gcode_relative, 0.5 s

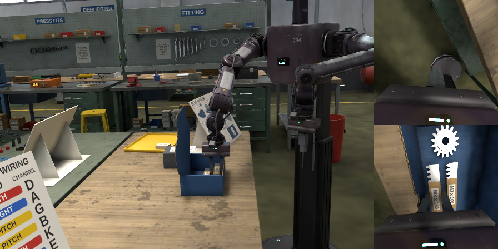R 598 -60 37, -2 -1 -100, 61 -79 0, 26. L 409 216 137, 0 0 -100, 0 -100 0, 0. Base. Camera 1687 895 575, -68 -70 -23, -71 71 -5

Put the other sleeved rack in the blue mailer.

T1 G91 G1 X0.4 Y-0.2 Z-19.3 A0.0 B0.2 C0.0 S40.8
T2 G91 G1 X-0.4 Y0.0 Z0.1 A0.0 B0.0 C0.0 S0.2
